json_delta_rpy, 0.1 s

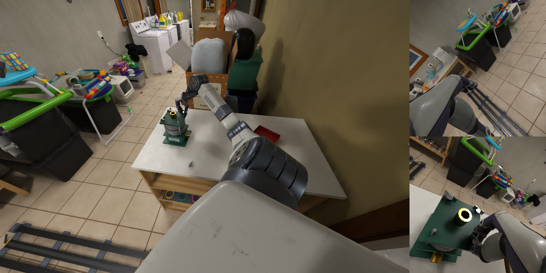R 551 -575 183, 0 0 -100, 100 6 0, 7, tips 15 35 125, 24 59 125, 6 57 125, -10 41 58, -21 40 52. L 625 -5 405, 0 0 -100, -100 0 0, 96, tips 15 12 123, 21 -106 124, 4 -106 125, -13 -107 122, -28 -104 102. Base. Head -58 46. Camera 92 -69 660, 37 -60 -72, -85 -52 0

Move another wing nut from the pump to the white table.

{"right": {"position": {"x": 0.3, "y": -0.2, "z": 0.5}, "rotation": {"roll": 0.0, "pitch": 0.0, "yaw": 1.0}, "grip": 0.00, "ring": {"ring_x": 0.1, "ring_y": 1.2, "ring_z": -1.6}}}
